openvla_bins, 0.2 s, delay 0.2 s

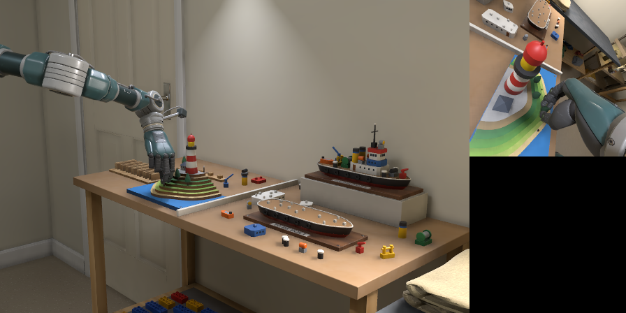R -206 62 1670, -6 95 31, 46 30 -84, 8, tips 15 33 124, 23 55 125, 6 56 126, -10 43 56, -22 42 51. Base. Camera 1279, 0 -98 -21

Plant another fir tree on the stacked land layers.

128 128 128 128 128 128 33 128 126 128 128 129 128 128 130 128 128 128 128 128 128 128 128 128 128
